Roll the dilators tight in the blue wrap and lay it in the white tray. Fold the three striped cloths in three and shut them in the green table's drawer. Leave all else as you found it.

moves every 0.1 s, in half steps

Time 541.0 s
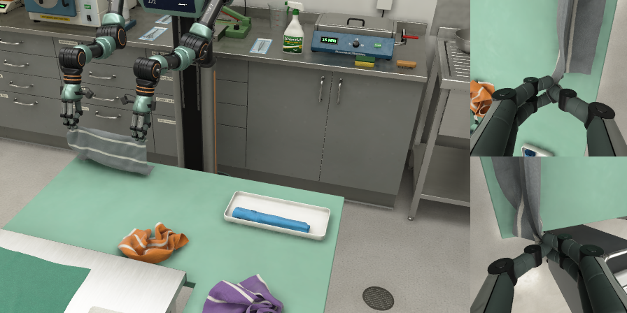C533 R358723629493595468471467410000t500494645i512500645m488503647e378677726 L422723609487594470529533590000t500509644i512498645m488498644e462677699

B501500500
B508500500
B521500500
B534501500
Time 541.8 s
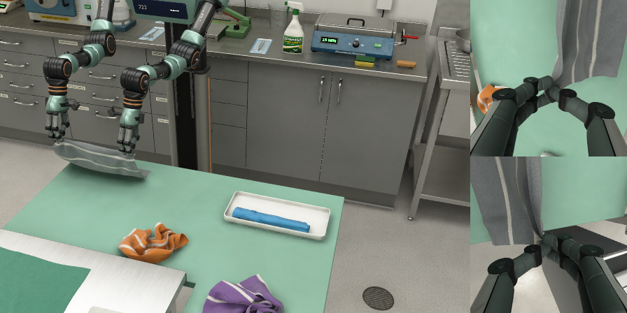C533 R351724606494595468471468410000t500494645i512500645m488503647e371676703 L415724585487595471529532590000t500509644i512498645m488498644e455676676

B529501499
B516501499
hold
hold
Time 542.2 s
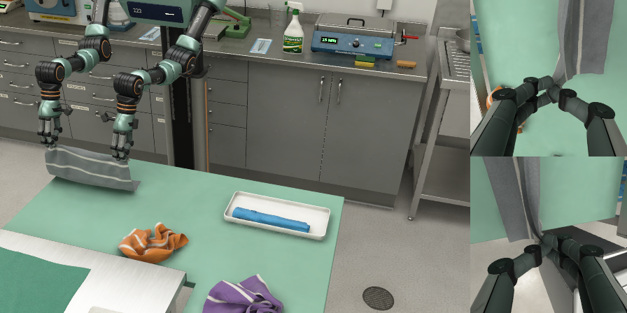C533 R349723599493595468471468410000t500494645i512500645m488503647e370677696 L412723578486594470529533590000t500509644i512498645m488498644e453677669

hold
hold
hold
hold
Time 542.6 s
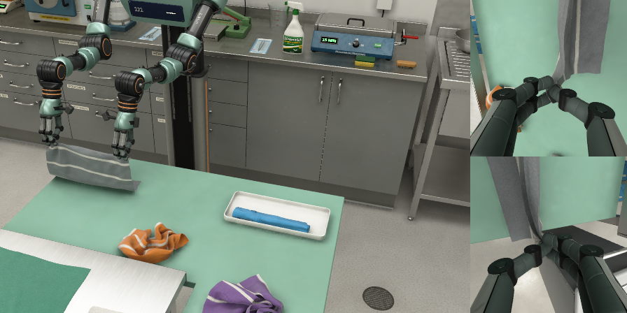C533 R349723600493595468471467410000t500494645i512500645m488503647e369677696 L413723579486594470529533590000t500509644i512498645m488498644e453676669

hold
hold
hold
hold
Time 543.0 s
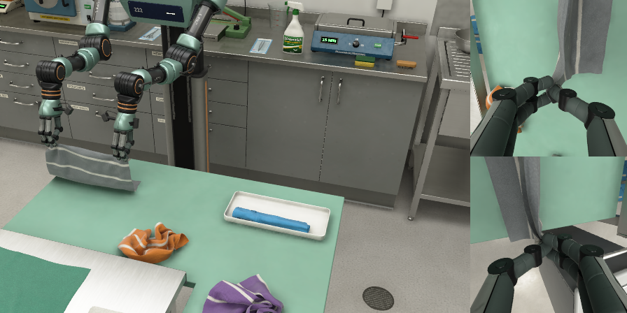C533 R349723599493594468471467410000t500494645i512500645m488503647e369677696 L413723579486594470529533590000t500509644i512498645m488498644e453677669

hold
hold
hold
hold
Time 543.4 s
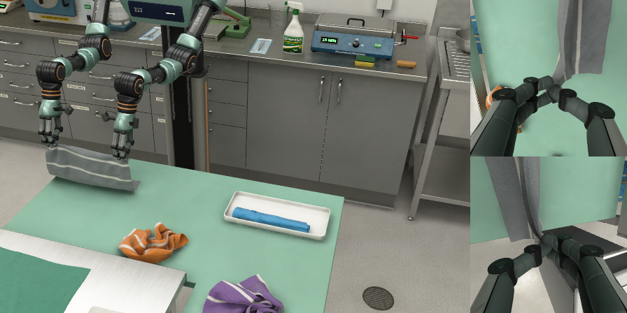C533 R349723599493595468471467410000t500494645i512500645m488503647e369677696 L413723579486594470529533590000t500509644i512498645m488498644e453677669

R499496504 L502496506
R500498511 L501498510 B502501500
R497498516 L497498516 B506503500
R497498520 L497498520 B509505500
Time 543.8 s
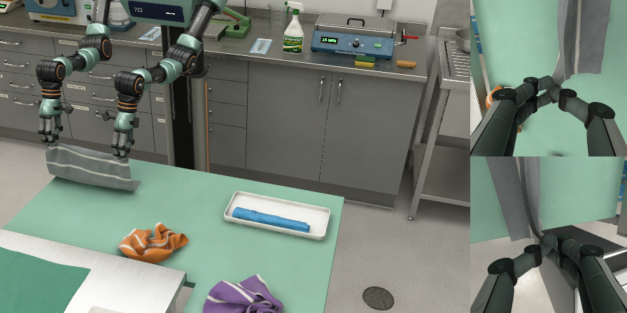C533 R349722600493594468471467410000t500494645i512500645m488503647e370678696 L413722579486594470529533590000t500509644i512498645m488498644e453678669

R497500520 L497500520 B510506500
R497500522 L495500523 B511507500
R497498527 L496498525 B511506500
R497496522 L497498522 B508505500
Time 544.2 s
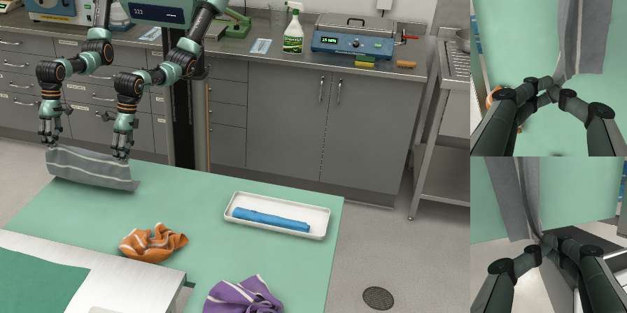C533 R349723599493594468471467410000t500494645i512500645m488503647e371682695 L413723579486594470529533590000t500509644i512498645m488498644e453680668

R497498516 L499496515 B505503500
L498496511
L500496506
hold
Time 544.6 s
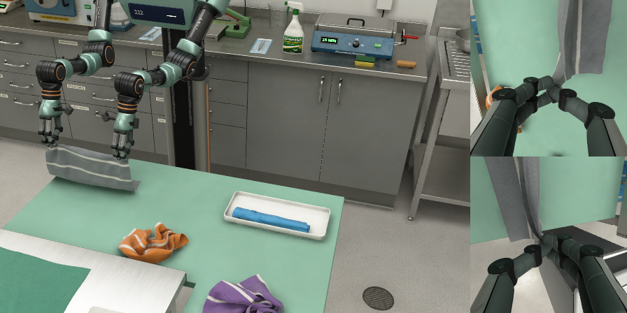C533 R349723599493594468471467410000t500494645i512500645m488503647e372683694 L413723579486594470529533590000t500509644i512498645m488498644e453681669

hold
hold
hold
hold
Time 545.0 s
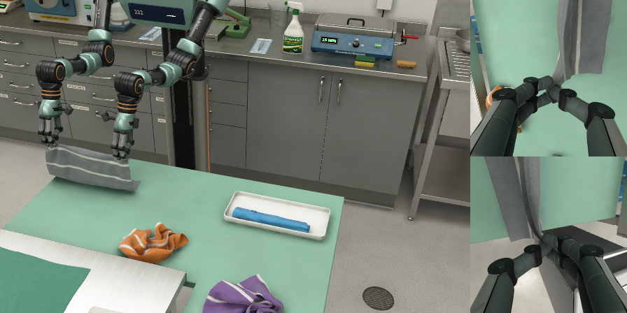C533 R349723599493594468471467410000t500494645i512500645m488503647e372683694 L413723579486594470529533590000t500509644i512498645m488498644e453681668

hold
hold
hold
R501496504e499502496 L501496504e499502496
Re498508494 Le498510494
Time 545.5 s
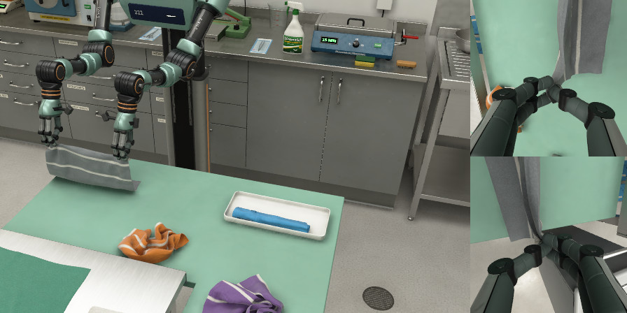C533 R349723599493595468471467410000t500494645i512500645m488503647e372683694 L413723579486594470529533590000t500509644i512498645m488498644e453681668

Re497516492 Le497516492
Re499520490 Le497520491
Re498524488 Le494524489
Re497528486 L501496502e494528489
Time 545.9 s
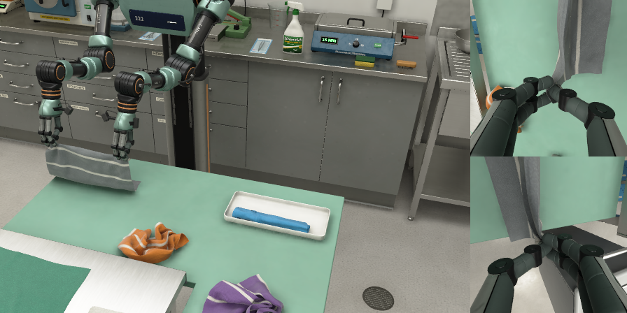C533 R349723599493594468471467410000t500494645i512500645m488503647e372688693 L413723579486594470529533590000t500509644i512498645m488498644e452686668

Re497528486 Le493528487
Re497528486 Le495528487
Re497524486 Le495524487
Re497522486 L501498502e496524489
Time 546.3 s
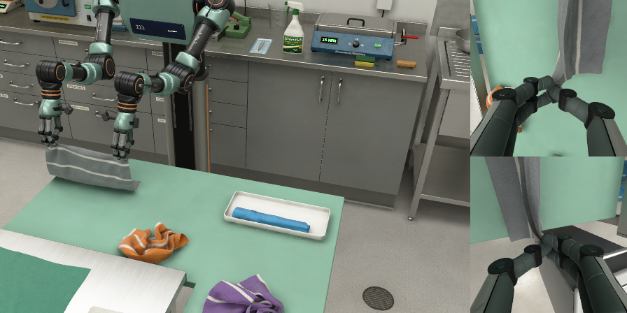C533 R349723599493594468471467410000t500494645i512500645m488503647e372694691 L413723579486594470529533590000t500509644i512498645m488498644e450693666

R501498502e496518489 Le497518491
Re497514491 Le497514491
L501498502
hold
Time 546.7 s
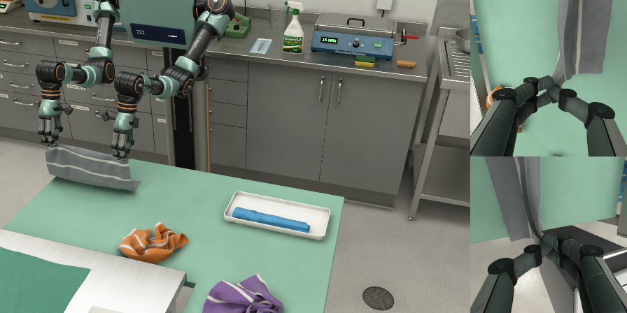C533 R349723599493595468471467410000t500494645i512500645m488503647e371698690 L413723579486594470529533590000t500509644i512498645m488498644e450696665

hold
hold
R502502499 L503502501
R502506495498498501500 L504504499500498500500
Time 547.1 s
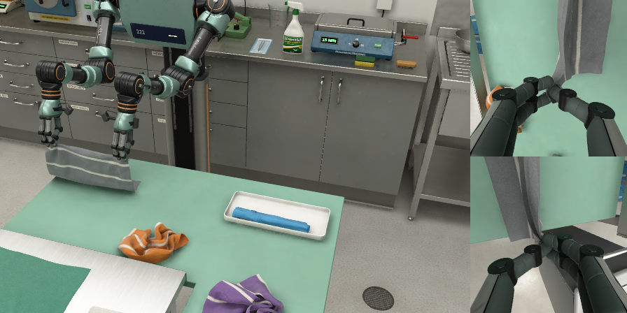C533 R349723599493594468471467410000t500494645i512500645m488503647e371698690 L413723579486594470529533590000t500509644i512498645m488498644e450696665

R505510490496496501500 L506508492498496501500
R506514487496496501500 L506512487498494501500
R505520479494496502500 L505516483498494501500
R503526473492496503500 L503520480496496501500
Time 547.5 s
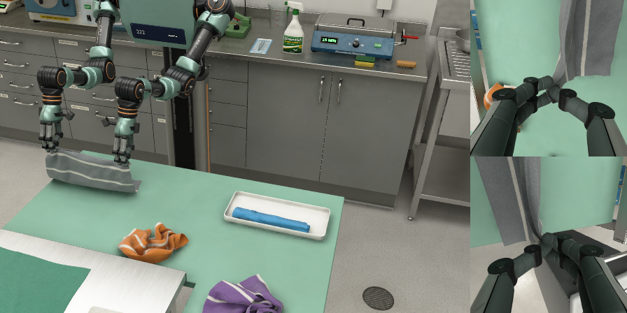C533 R350727595493593465474464410000t500494645i512500645m488503647e372697689 L414726575487594468525534591000t500509644i512498645m488498644e451696664

R499530468492496503500 L499526475
R495532468490498501500 L498528471496500501500
R492534467490500501500 L496528470494500500500
R492536465490500501500 L496530470
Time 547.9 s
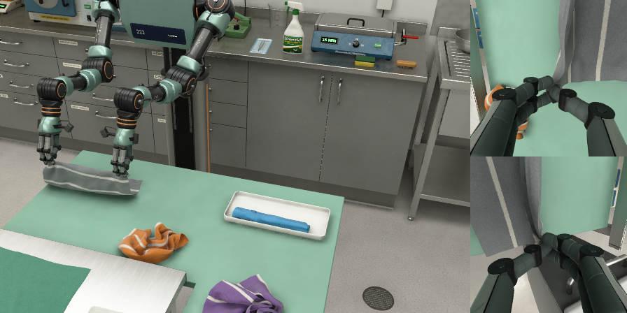C533 R349734587492591459476458412000t500494645i512500645m488503647e371696688 L413733569487593466525537590000t500509644i512498645m488498644e453694661

R492532465491500503500 L494530470496500501500
R492534467491500503500 L494528470494500502500
R492534467489500504500 L494530472494500502500
R492536467486500503500 L494530472492500503500
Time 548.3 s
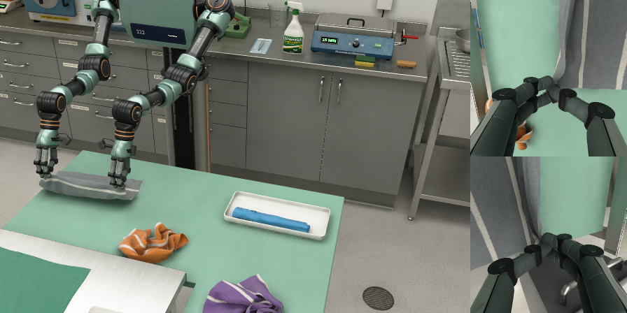C533 R347742579490588453477452415000t500494645i512500645m488503647e369693686 L411740562486592463525539589000t500509644i512498645m488498644e453690657

R492536467486500503500 L495530474492500503500
R493534469486500503500 L495530474492500503500
R494532472489500504500 L496528476492500503500
R493530475489500504500 L494526479494500502500
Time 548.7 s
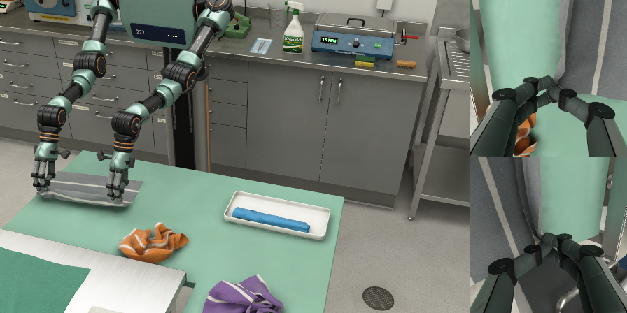C533 R346749572489583446478445420000t500494645i512500645m488503647e366688682 L410746556485590459524544587000t500509644i512498645m488498644e454685652

R494524479491500503500e484450467 L496520484494500502500
R498518488492500503500 L498514488
R499508496 L501510496
R499502503e489448476 L502500499498500501500
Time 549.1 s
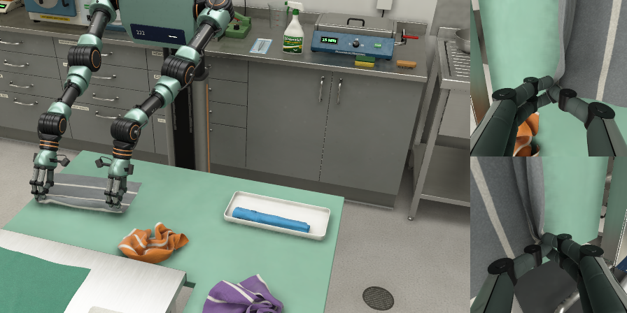C533 R344754568487580442479440423000t500494645i512500645m488503647e364679677 L409750552484589457524546586000t500509644i512498645m488498644e453678647

Re492462484
hold
L502496506
hold
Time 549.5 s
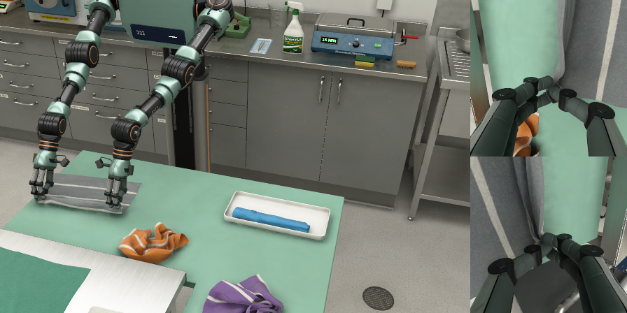C533 R344754568487580442479440423000t500494645i512500645m488503647e363675674 L409750552484588456523547585000t500509644i512498645m488498644e453678647

hold
hold
hold
R503494509e501516508 L503494509
R502490512502498499500e504532516 L504490511
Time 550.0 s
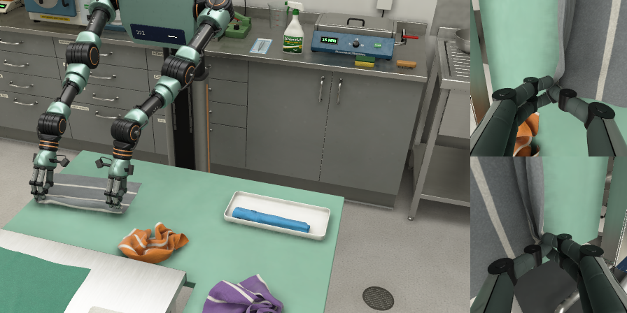C533 R344754568487580442479440423000t500494645i512500645m488503647e363676675 L409750552484588456523547585000t500509644i512498645m488498644e453678648

R503488514504498499500 L504486516504498499500
R502482518506496498500 L504480518506496498500
R503478520508496497500 L504472522506496498500
R504476524511496496500 L506470530508496497500
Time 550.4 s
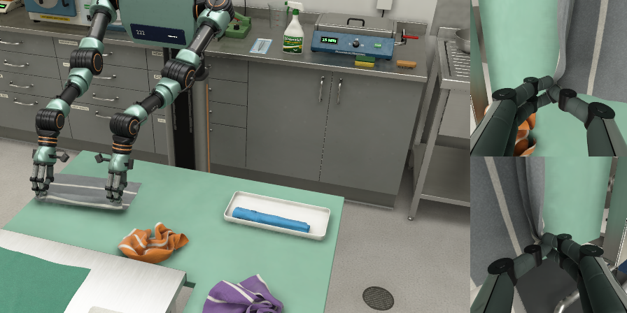C533 R345752570490583445480444419000t500494645i512500645m488503647e364684679 L409747555486590459522543587000t500509644i512498645m488498644e453683650

R504470524513494495500 L508466533509496497500
R506468528514494497500 L508464533511496496500
R506464528514498497500 L506462534512496498500
R506462528514500497500 L507462536512498498500
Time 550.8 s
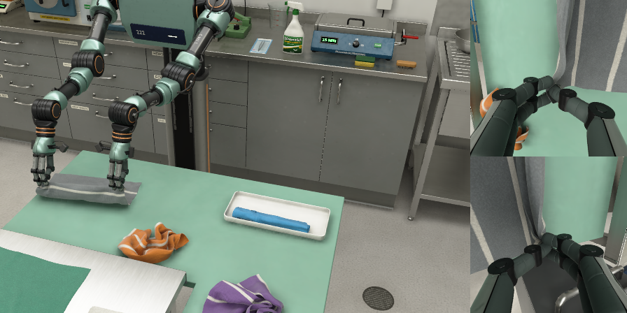C533 R346745576494589454481454413000t500494645i512500645m488503647e365687681 L411739563489594466520535591000t500509644i512498645m488498644e452687654

R506462528514500497500 L508462535514500497500
R506464530514500497500 L508466535514500497500
R506472530516500496500 L507474536514500497500
R504484530516500496500 L507486538513500495500
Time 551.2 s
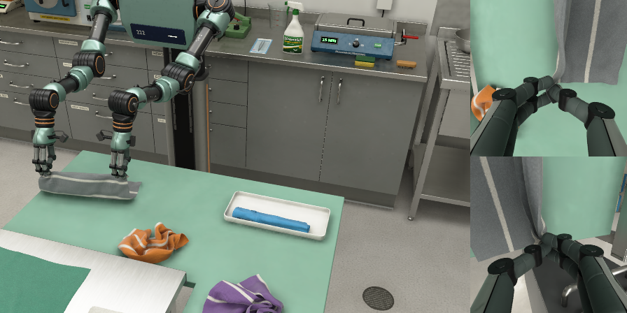C533 R347739582496593464480464409000t500495645i512500645m488503647e365687681 L412733570491597476521526594000t500509644i512498645m488498644e452688656

R504492530516500496500 L507496538513500495500
R505502532514500497500 L507506538512500498500
R506508530514500497500 L507512538512500498500
R506514530514500497500 L507518536512500498500
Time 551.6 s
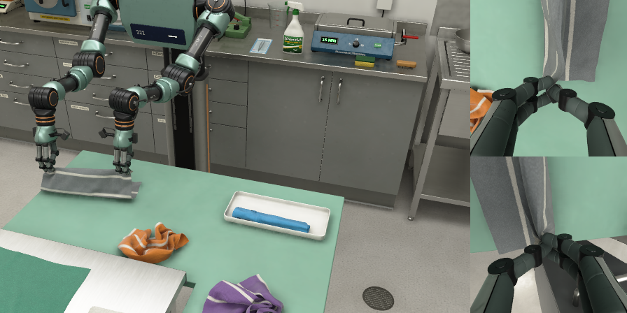C533 R348740587498596473479473406000t500495645i512500645m488503647e365688681 L413735577493598483521518596000t500509644i512498645m488498644e451691658

R504514524512500498500 L506518530510500499500
R504516522508500499500 L506518523508500497500
R504510516506500498500 L504514518506500498500
R503506509 L502508512
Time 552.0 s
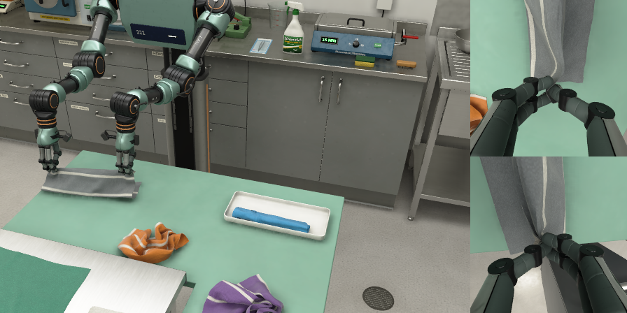C533 R349743591500598480478480404000t500495645i512500645m488503647e365688682 L414739582495599490521511597000t500509644i512498645m488498644e451693660

R500500506
hold
hold
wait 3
R501500504 L501500504502500499500
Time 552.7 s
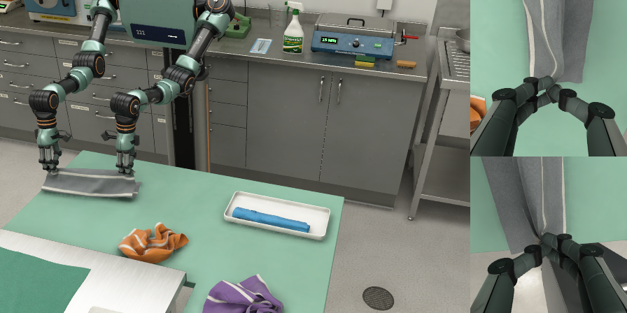C533 R348744592500598480478480404000t500495645i512500645m488503647e365688682 L414739582495599490521511597000t500509644i512498645m488498644e451693660

R502500506503500501500 L503502508
R504504511506500500500 L503506514504500501500
R503506514506498500500 L502512518506500500500
R504510518508498499500 L504516524508500499500
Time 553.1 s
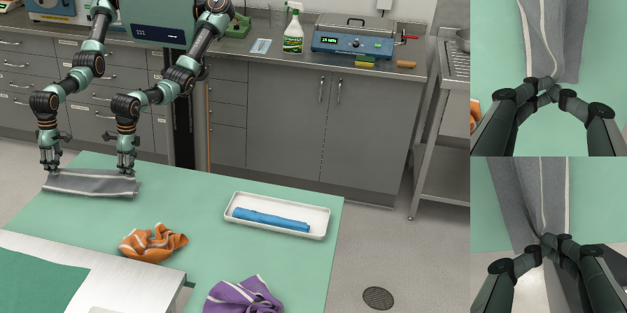C533 R349745593500599483479483404000t500495645i512500645m488503647e365688682 L415741584495600493521508597000t500509644i512498645m488498644e452693660

R504512522510500499500 L506520528510500499500
R504512524510500499500 L506520530512500498500
R505514526510500499500 L506520530511500496500
R505514526512500498500 L506522530509500497500
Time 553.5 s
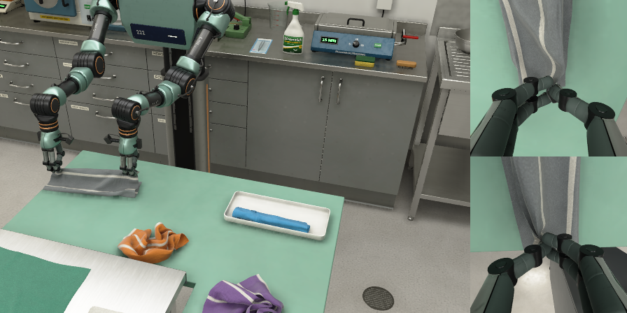C533 R350748598501600490479491403000t500495645i512500645m488503647e365688682 L416746590497600501521500598000t500509644i512498645m488498644e452695661

R505512526510500499500 L504520530510500499500
R505510526509500497500 L506520530510500499500
R505512526509500497500 L506520530510502499500
R504510524508500499500 L506518528508502499500t500478488
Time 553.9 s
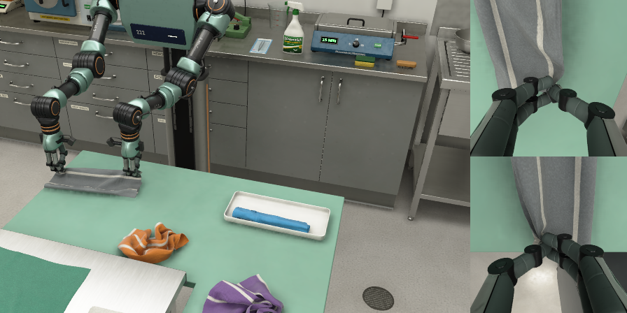C533 R350751602503600498479499402000t500495644i512500645m488503647e365688682 L417750596498600508522493597000t500509644i512498645m488498644e452697663

R505508519506500500500 L504512522506500498500
R503504514504500499500 L504506516
R501502510 L503504509502500499500
L502500506
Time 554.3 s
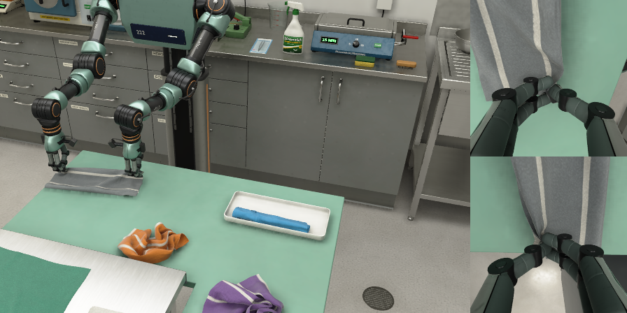C533 R351753605504600501479502402000t500495644i512500645m488503647e365690683 L417753599499599511522490597000t500509644i512497646m488498644e452698665

hold
hold
hold
R501494504502500499500 L501496502502500499500
R502490506506500500500 L501492502506500500500
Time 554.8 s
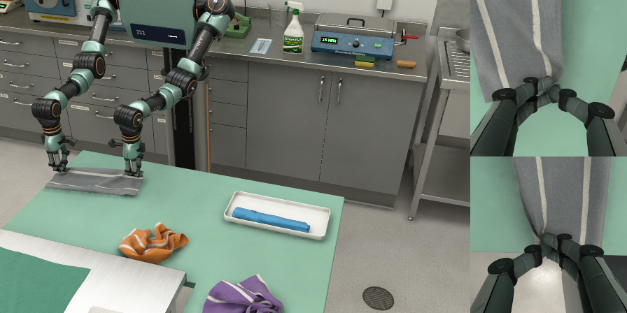C533 R351753605504600502479503402000t500495644i512500645m488503647e365689683 L417753599499599512522488597000t500509644i512497646m488498644e452698665

R502484506508500499500 L502486499508500499500
R502482506512500498500 L501482497510500499500
R503478508514500497500 L501480497514500497500
R501478508512500498500 L500480500514500497500
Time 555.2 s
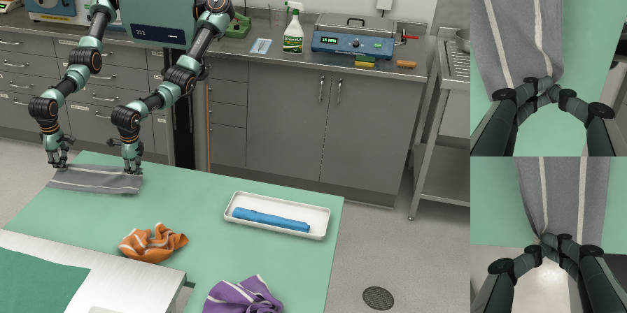C533 R351749606506599511479512403000t500495644i512500645m488503647e363683679 L417749599501598521521479595000t500509644i512497646m488498644e452693659

R501482508509500497500 L500484500509500497500
R501486508506500498500 L501488502506500498500
hold
hold
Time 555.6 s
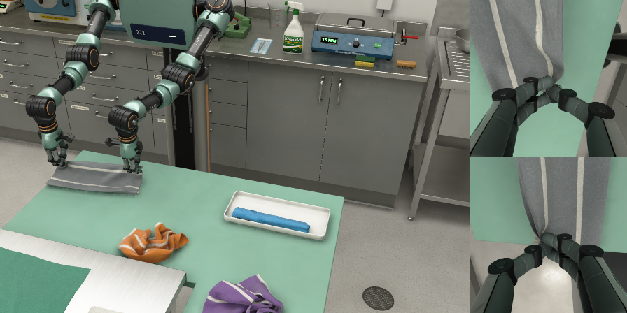C533 R351747607507599514479516403000t500495644i512501645m488503647e362678676 L417748598502597525521475595000t500509644i512497646m488498645e452689656

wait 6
Rt500520488i500488493m500482490 Lt500482490i500515492m500511494
R502498506t500503496i500504498m500499496 Lt500496497i500499498m500497499
Rt500483500i500520501m500518499 Lt500514501i500481501m500480502
Rt500476502i500522502m500519500 Lt500520502i500476501m500475502
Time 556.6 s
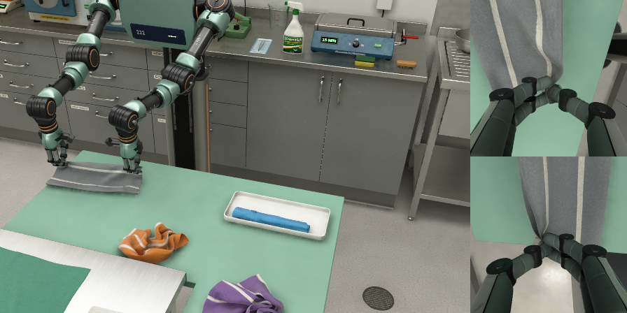C533 R351748607507599515479516403000t500493643i512505644m488507646e362678676 L417748598502597525521476595000t500510643i512494645m488493645e452689656

R502496506t500473502i500527502m500525500 Lt500522503i500476502m500476502
Rt500486501i500515501m500514501 Lt500512501i500486500m500487500
Rt500496500i500507500m500507500 Lt500504500i500495500m500496500
Li500499500
